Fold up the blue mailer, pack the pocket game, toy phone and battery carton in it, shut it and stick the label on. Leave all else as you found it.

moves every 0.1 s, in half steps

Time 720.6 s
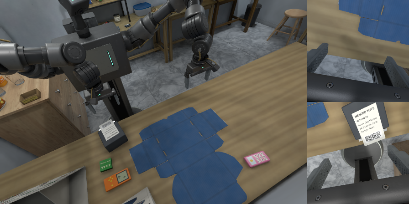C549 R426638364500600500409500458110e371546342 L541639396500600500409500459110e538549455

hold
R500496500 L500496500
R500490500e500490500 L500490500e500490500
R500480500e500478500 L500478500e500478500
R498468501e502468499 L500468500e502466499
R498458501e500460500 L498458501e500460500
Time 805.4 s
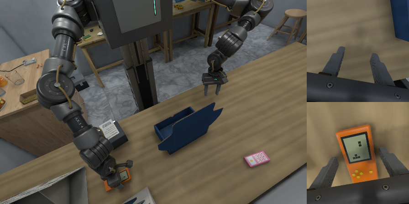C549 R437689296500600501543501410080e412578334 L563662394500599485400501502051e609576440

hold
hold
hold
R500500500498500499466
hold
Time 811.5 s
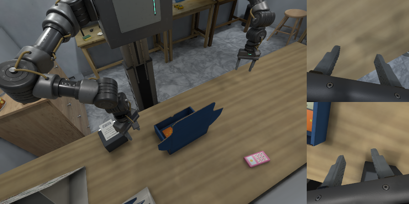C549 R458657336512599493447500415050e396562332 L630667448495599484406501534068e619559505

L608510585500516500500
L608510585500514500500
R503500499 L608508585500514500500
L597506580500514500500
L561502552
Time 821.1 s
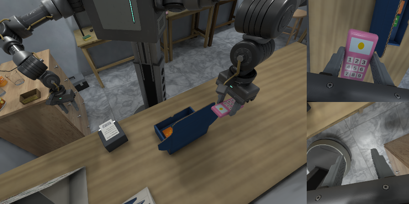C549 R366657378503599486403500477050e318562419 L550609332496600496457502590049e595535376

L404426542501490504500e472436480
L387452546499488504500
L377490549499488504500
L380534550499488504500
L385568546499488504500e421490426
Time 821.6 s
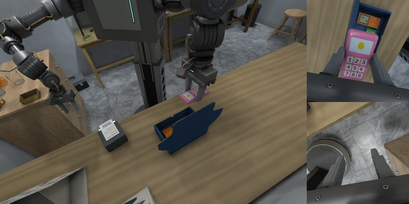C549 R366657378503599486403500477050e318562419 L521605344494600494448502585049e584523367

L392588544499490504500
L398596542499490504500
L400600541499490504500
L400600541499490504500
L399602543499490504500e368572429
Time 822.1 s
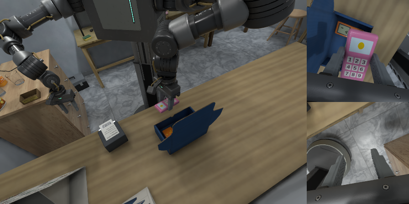C549 R366657378503599486403500477050e318562419 L496630354492599492441502580049e556530345

L401602543499490504500e362578444
L401602543499490504500e361584459
L401602543498490505500
L421580536499492504500
L458544521
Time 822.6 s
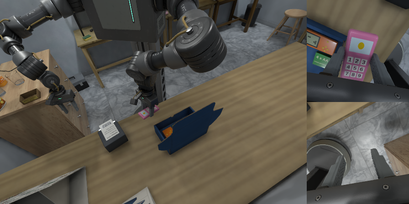C549 R365657378504599486403500477050e318562419 L474653363490599491434500575049e523551336

hold
L499502503
hold
hold
hold
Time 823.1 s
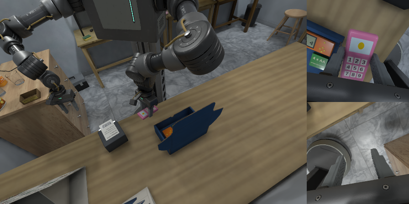C549 R366657378504599486403500477050e318562419 L473653363490599491434500575049e522553336

L497500499
L497500499
hold
hold
hold
hold
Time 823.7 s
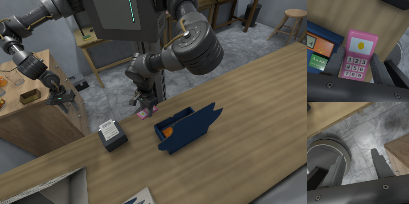C549 R366657378504599486403500477050e318562419 L473653363490599491434500575049e522553336

L500500500 B500500505
B500500514
B500500526
B500500537
R504500499 B500500546
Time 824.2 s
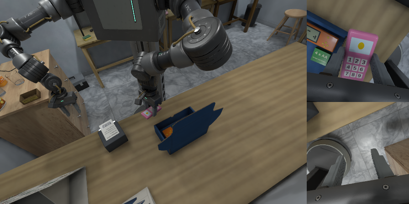C549 R372657371505599486405500470050e322562409 L480653364491599490429500571049e531553340

R504500499 L504500501 B500500555
B500500563
R502498500 B500500570
B500500574
B500500578
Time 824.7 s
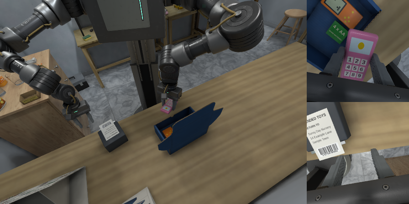C549 R398657352508599488414500448050e340562377 L505653372493599488414500552049e560553361

R502500500 B500500579
B500500580
B500500578
B500500574
B500500570
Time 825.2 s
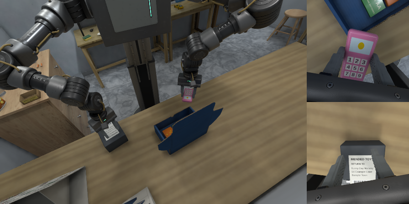C549 R435657338511599491433500426050e372562346 L531654388496599487403500525049e587553394

B500500564
B500500558
B500500549
R497498501 B500500539
B500500528
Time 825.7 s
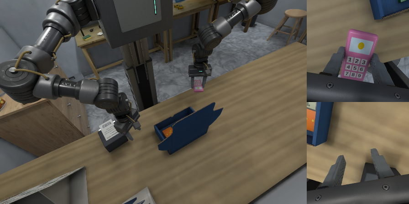C549 R462657336512599493449500414050e399562330 L546654404499599486400500505049e599553420

R496500500 B500500517
L497498496
hold
R497500498
R498500499
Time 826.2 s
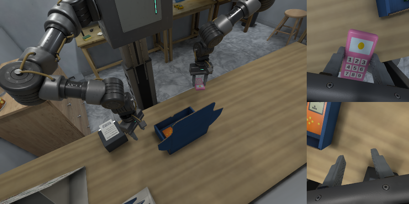C549 R465657336513599493452500412050e403562328 L548653406500599487400500502049e600553424

hold
hold
L499500502
hold
hold
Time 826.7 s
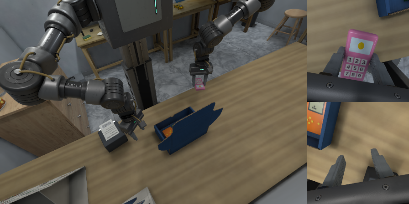C549 R465657336513599493452500412050e402562328 L548653406500599486400500502049e600553424

L500500500
hold
L487506470502488501500
L467514420508472502500
L448520382512460502500
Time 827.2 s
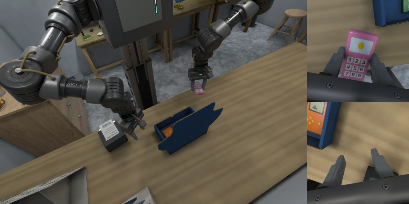C549 R465657336512599493452500412050e402562328 L544656396500599490401499489049e596554419

L443522368512456502500
L442522370511456501500e407534433
L446524374511456501500e402544441
L463534386508464502500e407550453
L490552403504478502500e424560472
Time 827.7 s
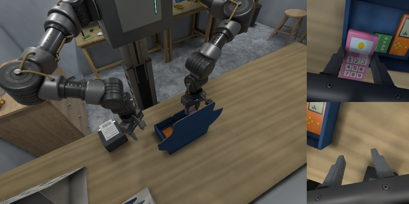C549 R465657336513599493452500412050e402562328 L531663364500600500411500455049e571563402

L508570431500490500500e444568490
L511586463e457578504
L509594489
L506596501
L503578502
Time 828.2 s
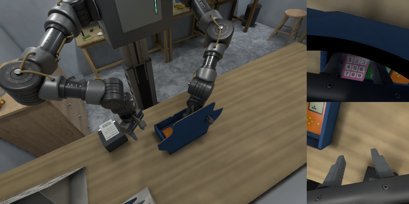C549 R465657336513599493452500412050e402562328 L533683357499600501412500452049e559581402

L502550501498500499510
L503522499
hold
hold
hold
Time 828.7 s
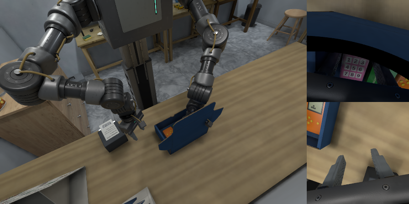C549 R465657336513599493452500412050e402562328 L533689357500600500412500452059e555585402

hold
hold
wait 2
L504500502
L504500505
hold
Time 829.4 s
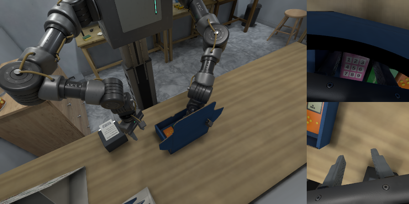C549 R465657336513599493452500412050e402562328 L533689358500600500412500452059e556585403

hold
R504498497501496498497 L500492500500500500497
R519492483500478488500 L500446500
R536484467500458479500 L499396502e550432491
R545480461498448474494 L492374514e560418494
